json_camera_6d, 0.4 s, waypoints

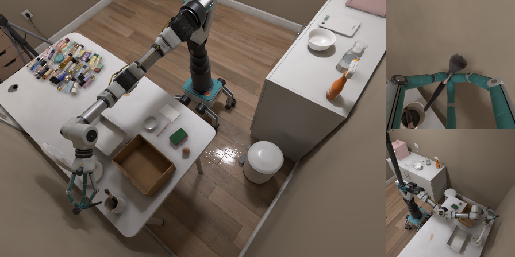R -443 309 838, -10 99 12, -98 -12 19, 6, tips 0 -14 199, 6 4 198, -5 4 198. Base. Camera 1048, -11 -44 -89
{"arm": {"position": [-0.443, 0.309, 0.838], "rotation": [-0.199, 0.101, -0.975, -0.975, -0.118, 0.187], "gripper": 0.006, "thumb": [0.000, -0.014, 0.199], "index": [0.006, 0.004, 0.198], "middle": [-0.005, 0.004, 0.198]}, "base": [0.000, 0.000, 0.000]}

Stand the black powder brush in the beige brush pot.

{"arm": {"position": [-0.429, 0.342, 0.928], "rotation": [-0.205, 0.080, -0.976, -0.974, -0.115, 0.195], "gripper": 0.000, "thumb": [0.000, 0.000, 0.194], "index": [0.004, -0.005, 0.196], "middle": [-0.001, -0.008, 0.194]}, "base": [0.000, 0.000, 0.000]}
